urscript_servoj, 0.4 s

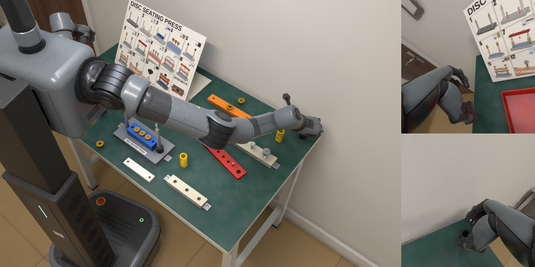R joints 12 70 -43 61 39 -22 98, 533 -696 52, 35 15 -92, 40 -92 0, 40, tips 17 19 124, 26 75 125, 6 75 125, -13 40 66. L joints 3 58 -33 128 13 -74 69, 490 259 144, 0 0 -100, -97 -26 0, 19, tips 17 -22 108, 26 -70 109, 6 -44 75, -13 -40 67. Torso joints 729. Base. Camera -485 -733 1222, 56 26 -79, 43 -90 0
servoj([0.2141, 1.2293, -0.7457, 1.0562, 0.6875, -0.3774, 1.7091]) # right
rq_move(148) # right
set_thumb([0.017, 0.019, 0.124]) # right
set_index([0.026, 0.075, 0.125]) # right
set_middle([0.006, 0.075, 0.125]) # right
set_ring([-0.013, 0.040, 0.066]) # right
servoj([0.0438, 1.0085, -0.5684, 2.2340, 0.2308, -1.2980, 1.2006]) # left
rq_move(205) # left
set_thumb([0.017, -0.022, 0.108]) # left
set_index([0.026, -0.070, 0.109]) # left
set_middle([0.006, -0.044, 0.075]) # left
set_ring([-0.013, -0.040, 0.067]) # left
set_torso([0.729])
set_base([0.000, 0.000, 0.0000])

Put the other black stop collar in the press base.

servoj([0.2429, 1.1557, -0.7572, 0.9578, 0.6563, -0.3476, 1.6882]) # right
rq_move(147) # right
set_ring([-0.013, -0.040, 0.066]) # left
set_base([0.000, 0.000, -0.0002])
